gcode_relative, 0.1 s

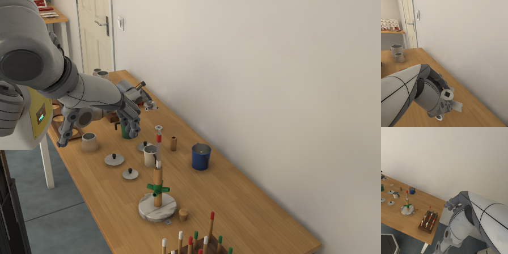R 363 -462 689, -11 24 -96, 90 43 0, 104, tips 9 -10 133, 25 112 135, 7 113 135, -11 113 131. L 443 808 79, 63 11 -77, 17 -99 0, 26, tips 15 -28 134, 26 -70 136, 7 -70 136, -11 -44 65. Base. Camera 470 -1054 1059, 9 85 -52, 100 -7 6

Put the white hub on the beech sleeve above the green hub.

T1 G91 G1 X-0.4 Y0.0 Z0.1
T2 G91 G1 X3.0 Y-14.2 Z15.2 A0.1 B-0.2 C-3.4 S11.0
T2 M100 (ring) 0.0 -0.1 -1.0
